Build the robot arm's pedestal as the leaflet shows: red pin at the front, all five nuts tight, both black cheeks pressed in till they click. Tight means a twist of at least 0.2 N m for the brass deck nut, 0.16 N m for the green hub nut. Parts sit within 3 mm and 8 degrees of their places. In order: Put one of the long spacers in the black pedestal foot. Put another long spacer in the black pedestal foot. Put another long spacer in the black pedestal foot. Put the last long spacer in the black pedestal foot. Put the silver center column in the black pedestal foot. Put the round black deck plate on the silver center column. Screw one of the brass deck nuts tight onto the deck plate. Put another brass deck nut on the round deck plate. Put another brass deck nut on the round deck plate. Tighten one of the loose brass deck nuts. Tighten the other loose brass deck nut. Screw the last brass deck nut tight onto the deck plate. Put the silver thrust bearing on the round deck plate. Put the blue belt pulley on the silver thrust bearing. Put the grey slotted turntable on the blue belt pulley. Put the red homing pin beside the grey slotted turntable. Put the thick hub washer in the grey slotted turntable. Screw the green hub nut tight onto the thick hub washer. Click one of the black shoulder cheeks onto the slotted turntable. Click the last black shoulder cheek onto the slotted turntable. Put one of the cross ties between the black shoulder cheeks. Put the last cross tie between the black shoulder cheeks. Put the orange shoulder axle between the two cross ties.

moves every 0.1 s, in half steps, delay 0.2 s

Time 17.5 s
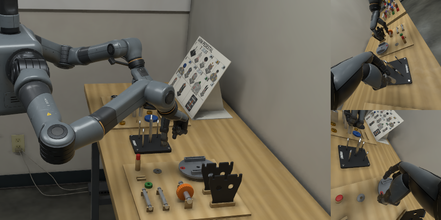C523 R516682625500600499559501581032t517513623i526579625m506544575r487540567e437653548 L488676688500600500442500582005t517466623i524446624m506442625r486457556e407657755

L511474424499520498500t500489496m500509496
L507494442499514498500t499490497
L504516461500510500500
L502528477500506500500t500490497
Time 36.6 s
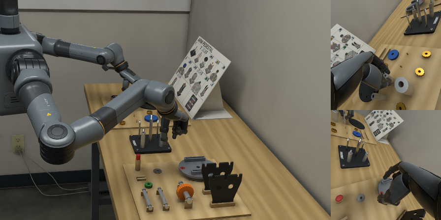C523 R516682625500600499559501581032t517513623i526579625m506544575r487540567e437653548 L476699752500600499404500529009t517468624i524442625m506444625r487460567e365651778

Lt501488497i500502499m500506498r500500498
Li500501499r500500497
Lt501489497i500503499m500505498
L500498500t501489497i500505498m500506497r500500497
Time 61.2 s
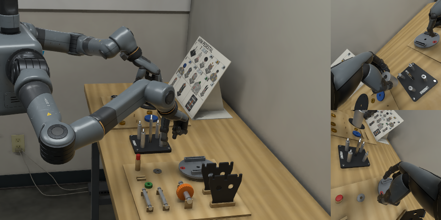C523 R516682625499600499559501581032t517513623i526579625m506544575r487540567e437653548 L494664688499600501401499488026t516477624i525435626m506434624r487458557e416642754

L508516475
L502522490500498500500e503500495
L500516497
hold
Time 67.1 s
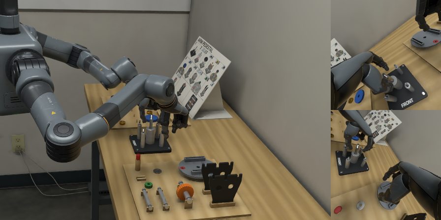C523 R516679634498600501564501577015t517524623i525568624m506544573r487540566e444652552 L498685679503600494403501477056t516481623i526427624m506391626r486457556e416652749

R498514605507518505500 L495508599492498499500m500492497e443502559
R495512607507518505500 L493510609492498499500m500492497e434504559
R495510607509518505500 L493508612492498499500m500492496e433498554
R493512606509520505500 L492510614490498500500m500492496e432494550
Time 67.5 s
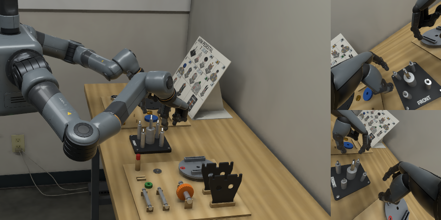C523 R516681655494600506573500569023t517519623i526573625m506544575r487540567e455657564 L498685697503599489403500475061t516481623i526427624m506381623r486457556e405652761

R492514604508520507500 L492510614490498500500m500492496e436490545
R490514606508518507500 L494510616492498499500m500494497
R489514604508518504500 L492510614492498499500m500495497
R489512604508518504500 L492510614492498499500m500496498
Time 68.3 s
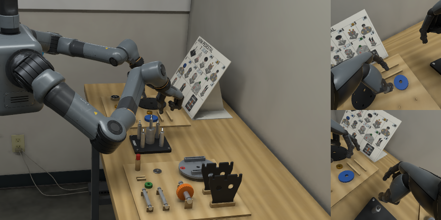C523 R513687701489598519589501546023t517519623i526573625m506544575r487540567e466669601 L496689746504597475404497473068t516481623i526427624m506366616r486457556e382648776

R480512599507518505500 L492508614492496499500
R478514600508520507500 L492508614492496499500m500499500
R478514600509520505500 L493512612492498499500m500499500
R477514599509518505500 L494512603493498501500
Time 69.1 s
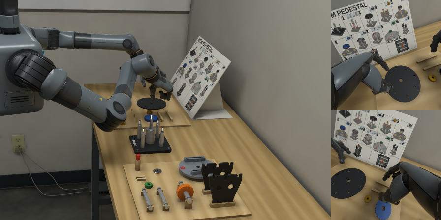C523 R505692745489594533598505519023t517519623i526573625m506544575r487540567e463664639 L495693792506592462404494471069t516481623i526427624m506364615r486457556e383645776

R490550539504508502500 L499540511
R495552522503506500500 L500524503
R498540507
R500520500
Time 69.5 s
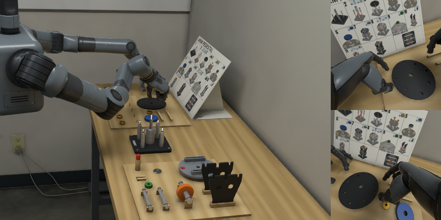C523 R503700756489592537599507512023t517519623i526573625m506544575r487540567e458663648 L494703797506592461405493471069t516481623i526427624m506364615r486457556e386648774

R500508497501500502500
hold
hold
R500498500
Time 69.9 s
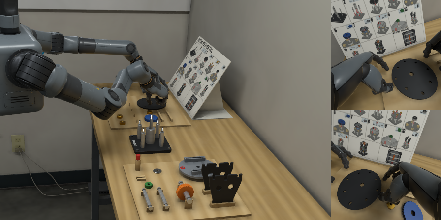C523 R503704756489592538599507511023t517519623i526573625m506544575r487540567e457664648 L494703797506592461405494470069t516481623i526427624m506364615r486457556e386648774

hold
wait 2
R500510497 L499508498498502501500
R501520494 L499516498497502500500
R501524494499498498500 L500520497
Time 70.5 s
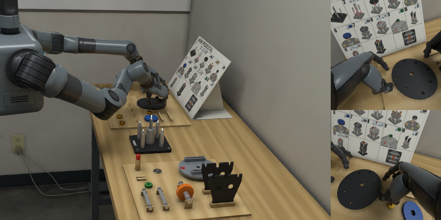C523 R503704756489592538599507511023t517519623i526573625m506544575r487540567e457664648 L494703797506592461405494471069t516481623i526427624m506364615r486457556e387648773

R500520497 L499518498
R500512500 L499512498
R500506500 L500506500
hold
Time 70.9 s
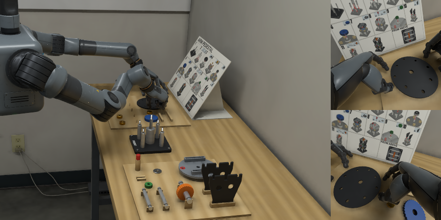C523 R503709756490592537599506512023t517519623i526573625m506544575r487540567e456666648 L494707797506592460404493471069t516481623i526427624m506364615r486457556e387650773

L500500500500502500500
hold
hold
hold
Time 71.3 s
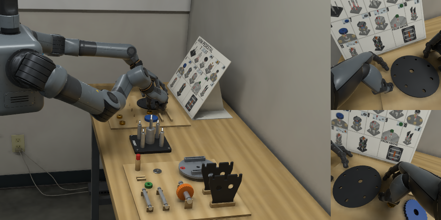C523 R503709756490592537599506512023t517519623i526573625m506544575r487540567e456666648 L494708797505592460404493472069t516481623i526427624m506364615r486457556e388650772

L502498499
R500500500501502502500 L502500496500498500500
hold
hold
R498500501
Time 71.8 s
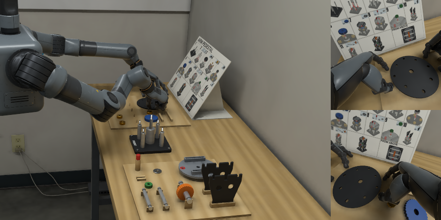C523 R503709756489592538599507512023t517519623i526573625m506544575r487540567e456666648 L495708796506592460404493471069t516481623i526427624m506364615r486457556e387650772

R498502501 L500502500
hold
hold
hold
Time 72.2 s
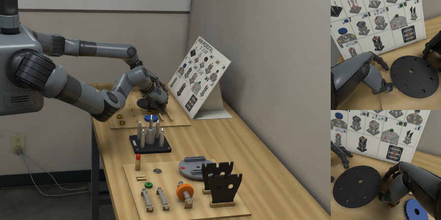C523 R503710756489592538599507512023t517519623i526573625m506544575r487540567e456666648 L495708796506592460404493471069t516481623i526427624m506364615r486457556e388650772

Lm500493494
hold
Lm500493494
Lm500494494
Lm500496497
hold
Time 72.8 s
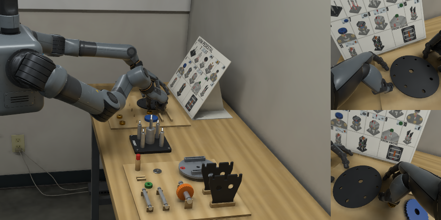C523 R503710756489592538599507512023t517519623i526573625m506544575r487540567e456666648 L494708796506592460404493471073t516481623i526427624m506357609r486457556e388650772

hold
Lm500499499
Lm500498498
Lm500498499
hold
Lm500499499
Lm500498498
R500502500 L500502500
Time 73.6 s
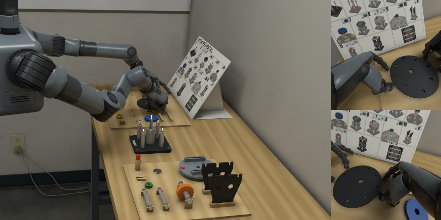C523 R503710756489592538599507512023t517519623i526573625m506544575r487540567e456666648 L495708796506592460404493471076t516481623i526427624m506350604r486457556e388650772

hold
R500502500 L500502500m500499499
R500504500 Lm500499499
Li500499501
L500504500m500499499
hold
L500504500501500502500i500498500
Li500497500
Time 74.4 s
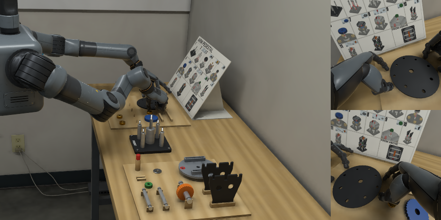C523 R503710756490592538599506512023t517519623i526573625m506544575r487540567e456666648 L495708796506592460404494471077t516481623i526428625m506348602r486457556e388651772

Ri500500501
L500504500i500497499
R498504501500500500500 L500504497500500500500
R500504503 Li500497500
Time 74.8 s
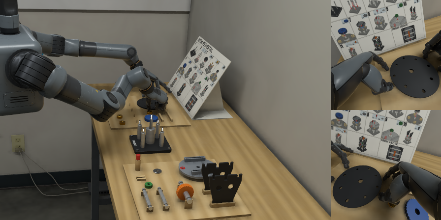C523 R503710756490592538599506512023t517519623i526573625m506544575r487540567e456666648 L494708796506592461404494471077t516481623i526427625m506348602r486457556e388651772

R499504506500500500500 L502502496
R498504507 L502502496500500497500t500499501i500501501
R498504507 L502504496t500500501i500504501
R498504507 L500504497500500500500
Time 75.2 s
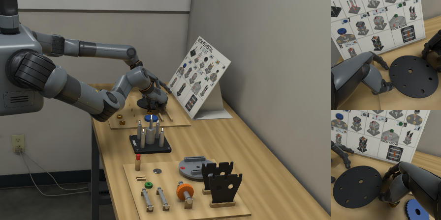C523 R503710757491592538599505511023t517519623i526573625m506544575r487540567e455666649 L495709795507592461404495471079t516481623i526424625m506348602r486457556e387651772

L502504496t500501501i500502500
L502504496t499502501
R500504503i500501499 Lt499504500i500498499
Lt499506500i500497499
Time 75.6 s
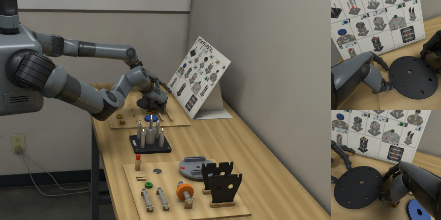C523 R503710757491592538599505511023t517519623i526573625m506544575r487540567e455665649 L495708795507592461404495471077t516481624i526427625m506348602r486457556e387651772

Lt499507499
Rt500501500 Li500499500
Rt501504500i500497500 Lt500503499i500501501
Rt501510499i500491499m500500497r500500497 Lt501499499i500502501
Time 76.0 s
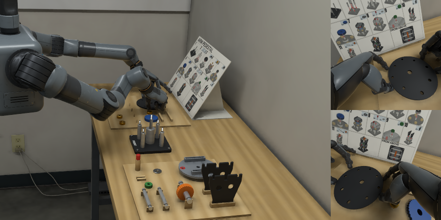C523 R503710757490592538599506512023t517519623i526573624m506544575r487540567e455665649 L495708795507592461404495471083t515486624i526425624m506348602r486457556e387651772

Rt501516497i499485497 Lt501495500i500503501
Rt501514497i499488497m500500497r500500497 L498494504t501492501i500505500
Rt501506499i500496499m500500497r500500497 L498482507i499506499
Rt500498501i500503501m500500497r500500497 L499474508t502493501i500503499
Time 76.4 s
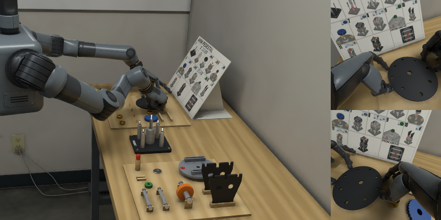C523 R503710757490592538599506511007t517530622i525562623m506544572r487540564e455665649 L494708795507592461404495471081t515484624i526426625m506348602r486457556e386651773

Rt500492502i501507502m500500497r500500497 L499474508t501499501i500500499
Rt499485502i501510502m500500505r500500505 L499484506t500502500i500497500
Rt499484502m500500505
Rt499486501m500500505 Lt500501499
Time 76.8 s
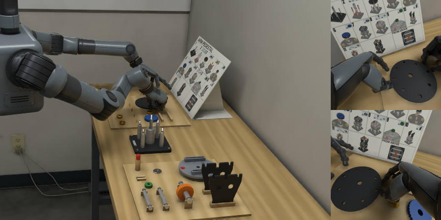C523 R503710758490592538599506512013t518527623i525568624m506544570r487540562e455665650 L494704796507592461404495471075t516479625i526429624m506348602r486457556e386649774

Rt499491501i500504501
R500500500i500504501 Lt500500499
Rt500503500i500505501 Lt500502500i500497501m500502503
Rt500507500 Lt500510501i501488502m500530520r500501501
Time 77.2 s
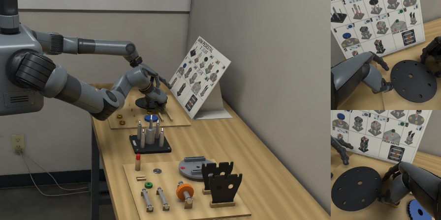C523 R502710758490592538599506512029t516512624i526572625m506544575r487540567e455665650 L494704797507592461404495471076t516480624i526427625m506348602r486457556e386649774

Lt500519501i502480502m500580517r500502504
Lt501524500i503473499m500602480r500501505
Lt501523497i502481498m500576456r500501505
Lt501515497i501487497m500533459r500501506
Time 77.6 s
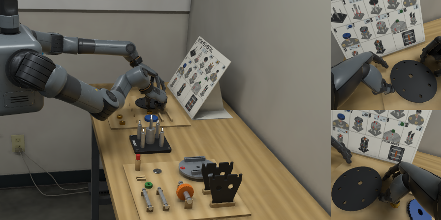C523 R502710758490592538599506512024t516519624i526574625m506544575r487540567e455665650 L494704797507592461404495471065t516497625i528407627m506423620r487459559e386649774

Rt500501499 Lt500509498r500501505
Ri500501500 Lm500502493r500501504
hold
Lr500500501
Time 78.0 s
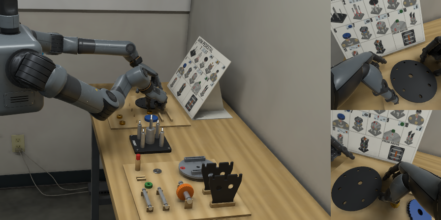C523 R502710758490592538599506512023t517520623i526574625m506544575r487540567e455665650 L494704797507592461404495471071t517513622i529395624m506456578r487460566e386649774

Rt500503500i499496500 Lt500494502i500504501
R500500497t500504500i499495500 Lt500489502i499510501
R502500496 L500502500t500485502i499511501
R501498494t500501500 L498504501t500488500i499512500
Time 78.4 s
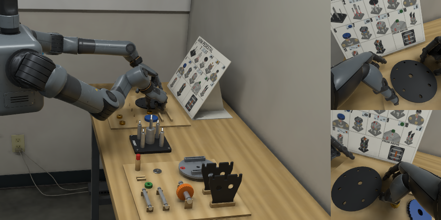C523 R503710758490592538599506512020t517522623i526572625m506544575r487540567e455665649 L494704797507592461404495471064t517508623i529399625m506457575r487460566e386649774

Rt501511498i499489497m500500498r500500498 Lt500490500i499512500
R499498498500502500500t502521495i498479493m500500497r500500497 L498502501t500491500i499512500
R497498500t502525493i498476491 L498504501t500487500i499512500
R497498500500502500500t500493502i501508503m500500502r500500501 L498506501498500501500t500488500i499512500
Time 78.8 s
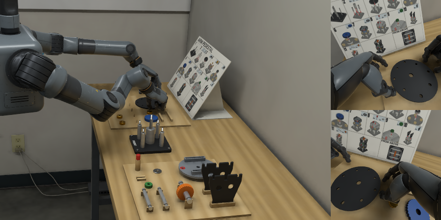C523 R503710757490592538599506511004t517532622i525560622m506544573r487540565e455666649 L494704797507592461404495471042t517494624i527415625m506457575r487460566e386649773

R497500500t499485504 Lt500491500i499512500
R497500500500502500500 L500502500t500493500i499507500
Rr500500501 L498504501501500502500t500493500i500505500
R497498500498502501500i500502500 Lt500502500
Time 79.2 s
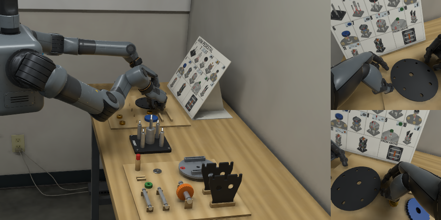C523 R502710757491592538599506510012t517527623i525566625m506544575r487540566e455666649 L494705797506592460404494471023t517482624i526428625m506457575r487460566e386650773

L498502501t500496499i499510498m500500498r500500499
R499500498501502502500 L498504501i500502500m500500499r500500501
R499500498 Lt500493499i500504499r500500499
R499500498500502500500 L500504500t499500500i500496501m500500501r500500501
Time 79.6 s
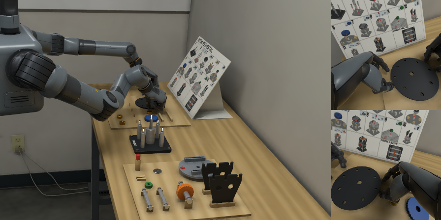C523 R502710757491592538599507508015t517525624i525568625m506544575r487540567e455666649 L493706798505592461404493471016t517478623i525435624m506456574r487460566e387650773

R497498500 L498504501498500501500t500499500i500501500
R497500500500502500500 L498504501i500497501
R497500500 L498504501
R496500498500502500500 Li500498500
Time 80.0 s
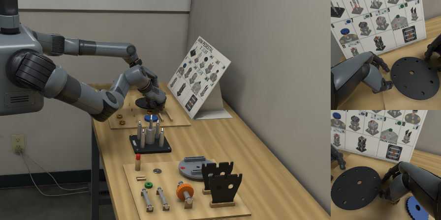C523 R501709757491592538600507507015t517525624i525568625m506544575r487540567e455666649 L493707798505592460404493471014t517476623i525434625m506456575r487460567e387650773

R496498498500502500500 L500504500
R497500500498502501500 L500504500501500502500
R498500501498502501500
R500500500500502500500 L499502498
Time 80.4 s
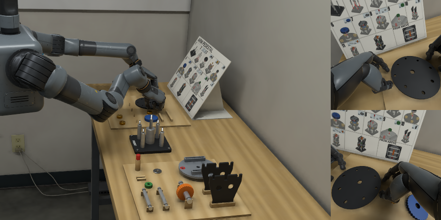C523 R501710756491592538600507505015t517525624i525568625m506544575r487540567e454666649 L493708798505592460404492471015t517476623i525432625m506456575r487460567e388650772

R499500498 L499502498
R497500500500502500500 L499502498
R498502501 L500502497
L500504497
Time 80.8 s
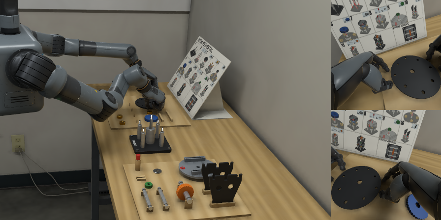C523 R501710756492592538600507504015t517525624i525568625m506544575r487540567e454666650 L493708798504592461405492471015t517476623i525432625m506456575r487460567e387650772

R500502500
R500502500
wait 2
R498502501502500499500 L500504497i500500501
R498502504500500497500 L501504494500500500500
R498502504500500497500
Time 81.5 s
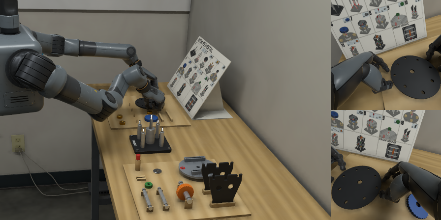C523 R500710757492592538600507504015t517525624i525568625m506544575r487540567e454666650 L493708798505592461405493471015t517476623i525432625m506456575r487460567e387651772

R499502506500500497500 L499506496500500500500i500499500
L499506496
R500502503 L501506494i500498500
R500502503 L501504494
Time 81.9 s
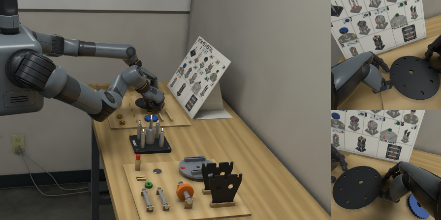C523 R500710757494592539600505504015t517525624i525568625m506544575r487540567e453666650 L493708797506592461405493471014t517476623i525433625m506456575r487460567e386651773

hold
R498504504
hold
Lt500500501
